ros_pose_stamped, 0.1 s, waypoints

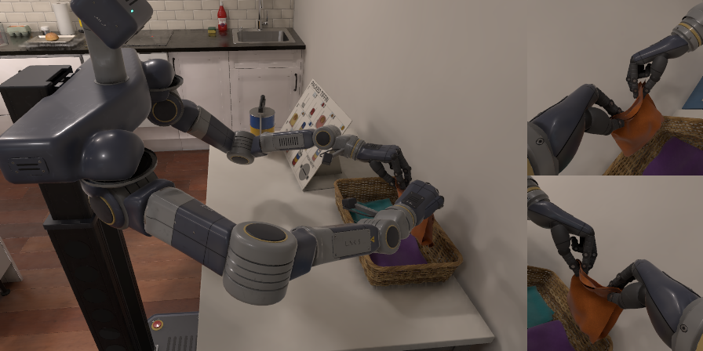R 723 -101 1069, 59 46 -66, 52 40 75, 0, tips 15 39 126, 25 52 126, 6 53 126, -10 43 56, -22 42 51. L 710 -12 1067, 56 -44 -70, -56 42 -71, 0, tips 16 -35 126, 26 -48 125, 9 -51 127, -10 -43 56, -22 -42 51. Base. Camera 291 -755 1604, 6 83 -55, 100 -7 0
right_pose: {position: {x: 0.7230, y: -0.1012, z: 1.0692}, orientation: {x: 0.401, y: 0.818, z: 0.371, w: 0.179}}
right_gripper: {position: 0.0000}
right_thumb: {thumb_x: 0.0149, thumb_y: 0.0387, thumb_z: 0.1256}
right_index: {index_x: 0.0247, index_y: 0.0517, index_z: 0.1260}
right_middle: {middle_x: 0.0062, middle_y: 0.0525, middle_z: 0.1263}
right_ring: {ring_x: -0.0104, ring_y: 0.0431, ring_z: 0.0561}
right_little: {little_x: -0.0220, little_y: 0.0417, little_z: 0.0512}
left_pose: {position: {x: 0.7104, y: -0.0125, z: 1.0671}, orientation: {x: -0.407, y: 0.827, z: -0.349, w: 0.170}}
left_gripper: {position: 0.0000}
left_thumb: {thumb_x: 0.0160, thumb_y: -0.0350, thumb_z: 0.1261}
left_index: {index_x: 0.0256, index_y: -0.0483, index_z: 0.1250}
left_middle: {middle_x: 0.0089, middle_y: -0.0510, middle_z: 0.1275}
left_ring: {ring_x: -0.0101, ring_y: -0.0432, ring_z: 0.0559}
left_little: {little_x: -0.0218, little_y: -0.0415, little_z: 0.0511}
base: {forward: 0.0000, left: 0.0000, turn_left: 0.000}

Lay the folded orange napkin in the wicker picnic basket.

right_pose: {position: {x: 0.7380, y: -0.1011, z: 1.0583}, orientation: {x: 0.411, y: 0.817, z: 0.361, w: 0.180}}
right_thumb: {thumb_x: 0.0170, thumb_y: 0.0637, thumb_z: 0.1160}
right_index: {index_x: 0.0207, index_y: 0.0393, index_z: 0.1209}
right_middle: {middle_x: 0.0052, middle_y: 0.0407, middle_z: 0.1198}
right_ring: {ring_x: -0.0107, ring_y: 0.0431, ring_z: 0.0556}
right_little: {little_x: -0.0213, little_y: 0.0408, little_z: 0.0518}
left_pose: {position: {x: 0.7207, y: -0.0105, z: 1.0575}, orientation: {x: -0.409, y: 0.821, z: -0.356, w: 0.179}}
left_gripper: {position: 0.0009}
left_thumb: {thumb_x: 0.0171, thumb_y: -0.0624, thumb_z: 0.1161}
left_index: {index_x: 0.0208, index_y: -0.0381, index_z: 0.1207}
left_middle: {middle_x: 0.0046, middle_y: -0.0371, middle_z: 0.1196}
left_ring: {ring_x: -0.0102, ring_y: -0.0435, ring_z: 0.0556}
left_little: {little_x: -0.0214, little_y: -0.0415, little_z: 0.0512}
base: {forward: 0.0006, left: -0.0002, turn_left: 0.000}
